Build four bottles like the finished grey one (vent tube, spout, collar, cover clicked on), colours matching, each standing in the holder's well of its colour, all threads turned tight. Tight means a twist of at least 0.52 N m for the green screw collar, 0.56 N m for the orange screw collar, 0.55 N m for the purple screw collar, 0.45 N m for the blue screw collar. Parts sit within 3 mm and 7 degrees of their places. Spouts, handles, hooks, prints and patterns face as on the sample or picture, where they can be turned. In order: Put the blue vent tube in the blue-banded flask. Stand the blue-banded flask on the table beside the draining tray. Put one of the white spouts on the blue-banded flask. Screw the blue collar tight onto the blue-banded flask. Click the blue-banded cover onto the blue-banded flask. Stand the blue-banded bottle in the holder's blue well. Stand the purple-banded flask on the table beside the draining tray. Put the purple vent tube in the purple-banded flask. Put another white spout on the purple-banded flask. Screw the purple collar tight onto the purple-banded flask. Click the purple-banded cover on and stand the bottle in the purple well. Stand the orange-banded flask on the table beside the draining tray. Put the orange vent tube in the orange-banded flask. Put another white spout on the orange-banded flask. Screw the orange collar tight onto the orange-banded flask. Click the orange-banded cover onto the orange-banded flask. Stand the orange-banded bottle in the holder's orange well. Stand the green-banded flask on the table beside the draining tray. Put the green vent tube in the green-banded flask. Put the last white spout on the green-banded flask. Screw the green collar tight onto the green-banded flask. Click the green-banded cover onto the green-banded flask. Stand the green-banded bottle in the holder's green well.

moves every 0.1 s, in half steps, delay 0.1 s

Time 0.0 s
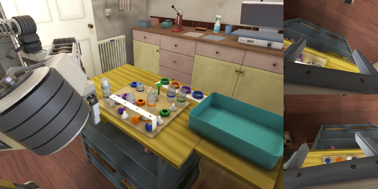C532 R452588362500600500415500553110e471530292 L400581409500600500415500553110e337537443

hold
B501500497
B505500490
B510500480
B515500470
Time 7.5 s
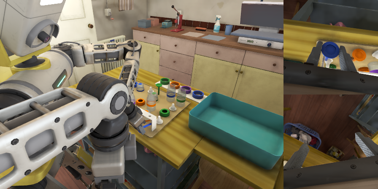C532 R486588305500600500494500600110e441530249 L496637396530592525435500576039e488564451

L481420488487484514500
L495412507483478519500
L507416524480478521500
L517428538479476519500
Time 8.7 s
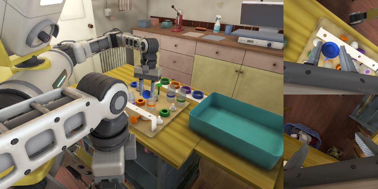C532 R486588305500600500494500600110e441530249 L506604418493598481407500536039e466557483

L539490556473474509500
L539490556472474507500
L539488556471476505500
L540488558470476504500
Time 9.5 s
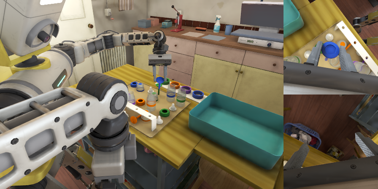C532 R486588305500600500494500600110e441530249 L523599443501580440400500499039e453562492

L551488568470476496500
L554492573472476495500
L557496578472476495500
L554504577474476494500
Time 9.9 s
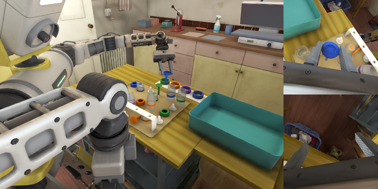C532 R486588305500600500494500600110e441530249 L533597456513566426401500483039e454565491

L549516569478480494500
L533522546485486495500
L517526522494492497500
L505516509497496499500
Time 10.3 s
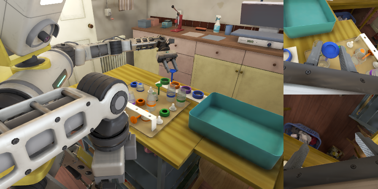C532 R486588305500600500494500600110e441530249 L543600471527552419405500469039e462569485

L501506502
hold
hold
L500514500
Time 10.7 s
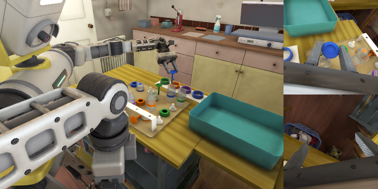C532 R486588305500600500494500600110e441530249 L543602471528551419405500468039e463570485

L500532500503500501500
L500552500
L500562500503500501500
L500560500
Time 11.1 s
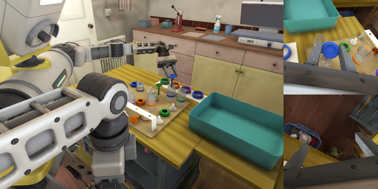C532 R486588305500600500494500600110e441530249 L543610471527553419405500468039e464572484

L500554500501498502500
L500538500
L500524500500500500515
hold
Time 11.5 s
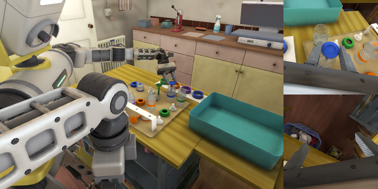C532 R486588305500600500494500600110e441530249 L543620471528553420406500467039e466577481

hold
L501500502
hold
hold
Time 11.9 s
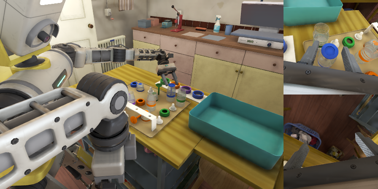C532 R486588305500600500494500600110e441530249 L543620471527553420405500468054e467577479

hold
R504494502505502501500
R508492507513504502500
R512504514522508501500
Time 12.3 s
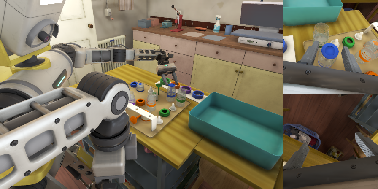C532 R487588305500600501494499600110e441530249 L543620471527553420405500468054e467577479

R513522518529510502500
R515534522534514503500
R516538523536514502500
R514540524534516503500
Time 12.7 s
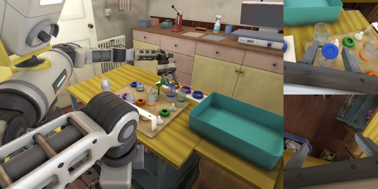C532 R490592309499597525503475597110e440539245 L543620471527553420405500468054e467577479

R512540525534516503500
R512538525534518503500
R512536525534518503500
R512534528533520502500
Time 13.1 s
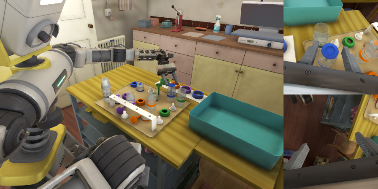C532 R492600314500589546514455588110e437553242 L543620471527553420405500468054e467577479

R512532528532520503496
R512530528533520504500
R513528527533520504500
R512528528531522505497
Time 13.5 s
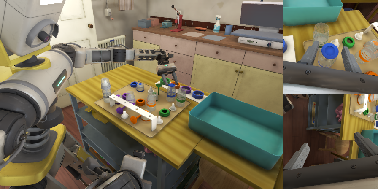C532 R495607320507575566527435571106e433565241 L543620471527553420405500468054e467577479

R512524528531522505495
R513522527531522505500
R515522526531524505500
R515520526529524506500e483546510
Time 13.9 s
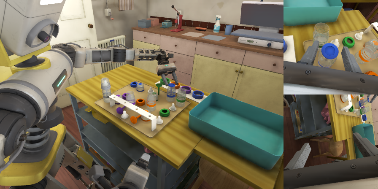C532 R498613326517556581541421546101e429575242 L543620471527553420405500468054e467577479

R513518527530524508496e485548513
R516516528530522508500
R516514528529522506500
R516514528528524509500
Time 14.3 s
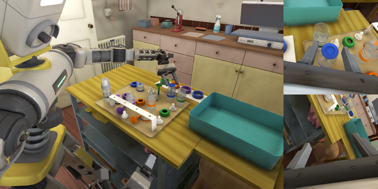C532 R501617332529539588552417520097e425586245 L543620471527553420405500468054e467577479

R518514527529524511496
R518512527528524509500
R519512528529524511497
R517510529528522512500 L500492500505500501500
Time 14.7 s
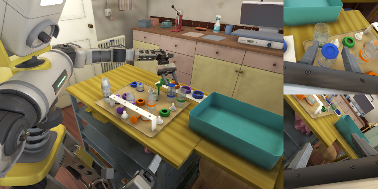C532 R505620338543522588559420492090e421599251 L543620471527553420405500468054e467577479

R520510530529522514500 L500486500511498503500
R521510532529522514500 L499488503520496507500
R520512535530520515495 L500494504527496510503
R519510537528518516500 L499498503532496512500e481464520
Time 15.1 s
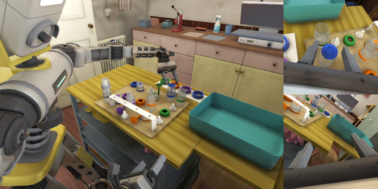C532 R509622345555508583563431465085e419610259 L543618472527562427406500466054e463575483

R521510541527518519497 L499500503535494512500
R521510545527518519500 L498500504536494514500
R522512550528516521497 L500500504534494515500
R523512556527514523500 L500498504534494515500
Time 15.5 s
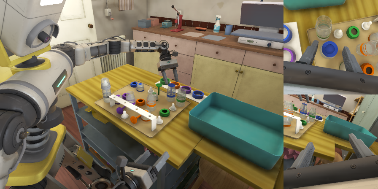C532 R513624353564501577565446446082e420619269 L543618472523579443407500463057e461568487

R521512564526512524496 L499498503534494515500
R520514571525510527500 L498498501534494515500
R519514581522506531497 L500500500534494515503
R521516592519502533500e596504530 L500500500534494515500
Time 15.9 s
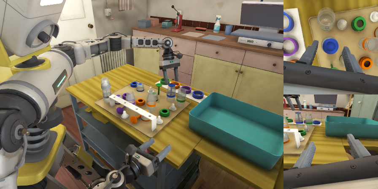C532 R518627369571499570568475431072e428625277 L543618473514594469409500458057e463563486

R521522596513498534500e597500541 L498498501532494516500
R520528590505496532500 L498498501530496515500
R521530573495494528500 L500498500526496513500
R520526546491494521500 L499498498519496510500
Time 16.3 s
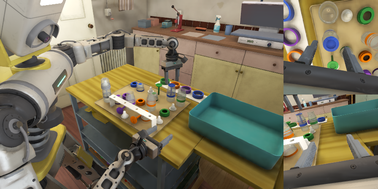C532 R523632389570510571572497430072e448625285 L543618473504600492411500454060e468559482

R518518524494496513500 L499498498513498506500
R509510508497498506500
R504504502
L500500500500500500500
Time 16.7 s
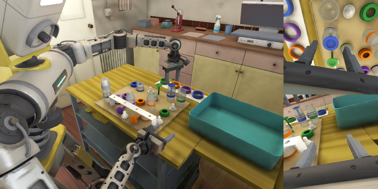C532 R526635394567519572573500432072e460621288 L543617473500600500412500453060e470557479

hold
L502502499
L502512499
L500524500
L500532500
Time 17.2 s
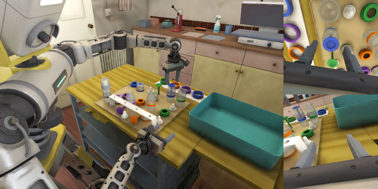C532 R526635394567519572573500432072e460621288 L543618473500600500412500453060e471558479

L500532500
L500528500
L500518500
L500508500
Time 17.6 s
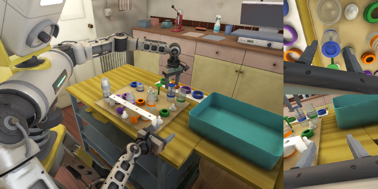C532 R526635394567519572573500432072e460621288 L543625473500600500412500453060e471561478

hold
hold
L500500500500500500476
hold
hold
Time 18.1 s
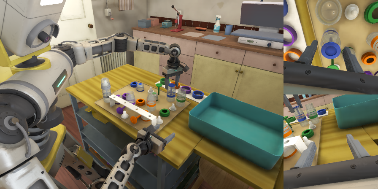C532 R526635394567519572573500432072e460621288 L543626473500600500412500453055e471561478

hold
hold
L500500500500500500494
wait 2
L500482500
L500458500
L500428500500496500500
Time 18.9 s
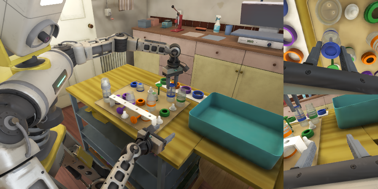C532 R526635394567519572573500432072e460621288 L543626473500600500412500453041e471561478

L499406498498490501500
L499394494498486501500
L500394488501484502500
L498404476503484501500
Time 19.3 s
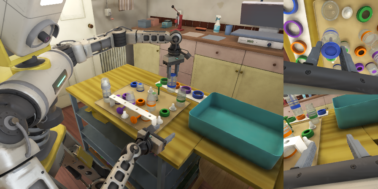C532 R526635394567519572573500432072e460621288 L542606472500600499415500447041e470553478

L495420464500486500500
L493444444500486500500e505470488
L492470426500484500500e505476488
L490502414500482500500
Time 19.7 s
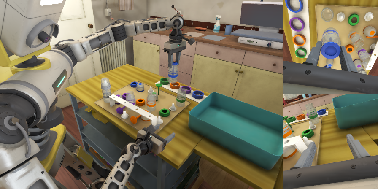C532 R526635394567519572573500432072e460621288 L542589465500600500421500438041e471546476

L489528409500482500500
L488548408498480501500
L488558408498480501500
L489562409500480500500
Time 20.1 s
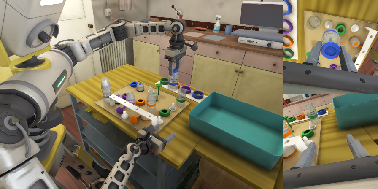C532 R526635394567519572573500432072e460621288 L540592448500600501429501429041e473546474

L490564411500480500500
L490566411500480500500
L489566412500480500500
L489566412500482500500
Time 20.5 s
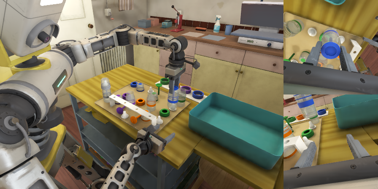C532 R526635394567519572573500432072e460621288 L537607426500600501442500419041e479551468

L491564415500484500500
L492558426499488498500e524520458
L494550441499492498500e518514464
L494538462
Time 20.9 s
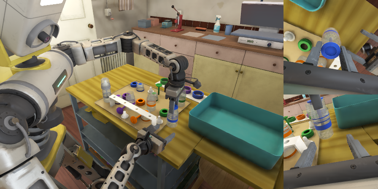C532 R526635394567519572573500432072e460621288 L535619410499600501451500413041e485556459

L497526479498498501500
L498512492
L498504497500500500500
hold
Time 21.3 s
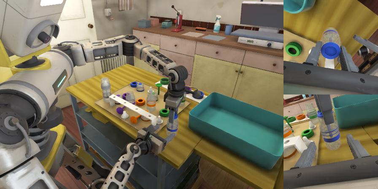C532 R526635394567519572573500432072e460621288 L534627403500600500454500411041e487558455

L500500500
L500502500500500500519
hold
hold
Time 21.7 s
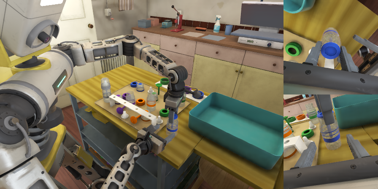C532 R526635394567519572573500432072e460621288 L534627402500600500454500411055e487558455

hold
L501496502
L501478502
R501500502 L500462500500504500500
R512500514 L496460500499516498500
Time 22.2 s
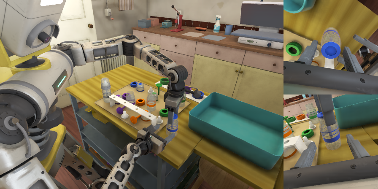C532 R526635394567519572573500432072e460621288 L534625403500600500454500411060e487558455

R528504528 L492468502497528495497
R540506542 L487476505494536494500
R543506547 L480484505494538494500
R537504541 L475490505494538494500
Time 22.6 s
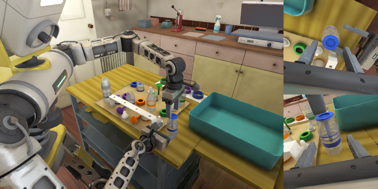C532 R531636399567519572574500432072e464621294 L533618403503600498439500421060e485554459

R526502529500502500484 L475492505493538495500
R512502514 L476496507493538495500
R505500504498500501470 L476498507493538495500
L477498504494536497500
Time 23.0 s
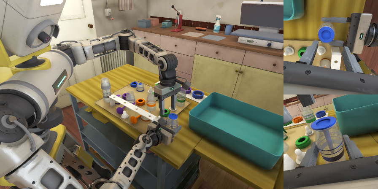C532 R537637406567519572573500432056e468621302 L527616404506599492419500442057e481554466

L477500504494536497497
R499502498 L477500504492538498500
L477500504492538498500
L479500503492538498500
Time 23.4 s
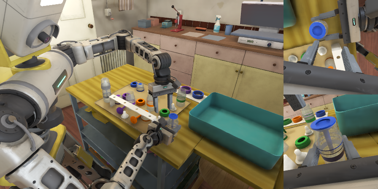C532 R537637406567519572573500432050e469620302 L522616405506599485406500466054e477556472

R500502500 L479502503490538499500
L477502504491538501500
L478502506491538501497
L480502505491538501500
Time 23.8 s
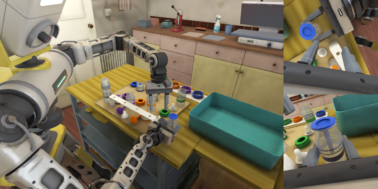C532 R537637406567519572573500432050e468620302 L518616406501597477400500494054e473558476

L477502504492538502500
L477502504492538502500e492502507
R500502500500500500500 L478502506492538502500
L480500505492538502500
